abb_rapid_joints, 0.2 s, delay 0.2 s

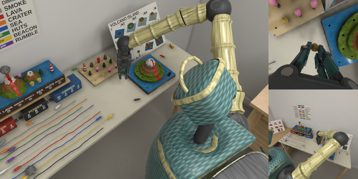R joints 128 26 42 107 119 56 86, 715 -100 95, 1 1 -100, -48 -88 -1, 22. Torso joints 579. Base. Camera -184 469 1204, 52 -39 -76, -53 -85 6
MoveAbsJ [127.9,26.0,41.6,107.0,119.1,55.7,86.1], vmax, fine, tool0;
g_MoveTo 21.7;
Set_torso [578.9];
Set_base [0.0,0.0,0.0];

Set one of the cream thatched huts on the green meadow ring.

MoveAbsJ [134.1,35.4,36.0,116.1,115.5,56.0,85.4], vmax, fine, tool0;
g_MoveTo 18.2;
Set_base [-0.1,0.0,0.0];
